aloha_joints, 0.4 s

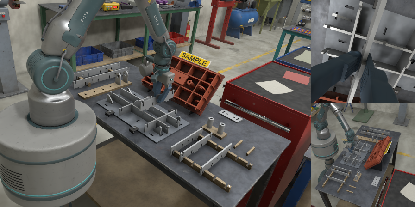R joints 29 27 121 -1 32 -13, 429 -220 117, -1 -1 -100, 26 97 -1, 6. Torso joints 255. Base. Camera -545 -656 692, 80 36 -49, 47 -88 12
[0.500, 0.469, 2.105, -0.017, 0.567, -0.225, 0.06, 0.255, 0.000, 0.000, 0.000]

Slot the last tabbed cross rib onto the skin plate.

[0.394, 0.541, 2.128, -0.001, 0.473, -0.133, 0.00, 0.255, 0.000, 0.000, 0.000]
